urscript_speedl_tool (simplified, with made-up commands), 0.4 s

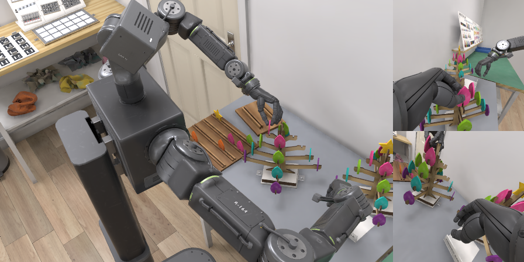R 258 997 712, -22 96 19, 38 -10 92, 14, tips 10 28 104, 18 54 105, 4 54 105, -10 61 102, -23 63 92. L 117 895 953, -4 71 -70, -99 8 15, 0, tips 12 -35 104, 18 -48 106, 4 -47 105, -11 -61 102, -23 -63 92. Base. Camera 1139, -9 69 72, 99 13 0

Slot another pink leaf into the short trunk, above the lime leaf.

right: speedl(in_tool([0.000, 0.000, 0.000, 0.00, 0.00, 0.00]), a=5)
right: rq_move(211)
right: set_thumb([0.000, 0.000, 0.000])
right: set_index([0.000, 0.000, 0.000])
right: set_middle([0.000, 0.000, 0.000])
right: set_ring([0.000, 0.000, 0.000])
right: set_little([0.000, 0.000, 0.000])
left: speedl(in_tool([0.001, 0.000, 0.005, 0.04, 0.07, 0.21]), a=5)
left: rq_move(253)
left: set_thumb([0.000, 0.000, 0.000])
left: set_index([0.000, 0.000, 0.000])
left: set_middle([0.000, 0.000, 0.000])
left: set_ring([0.000, 0.000, 0.000])
left: set_little([0.000, 0.000, 0.000])
set_base([0.000, 0.000, 0.000])
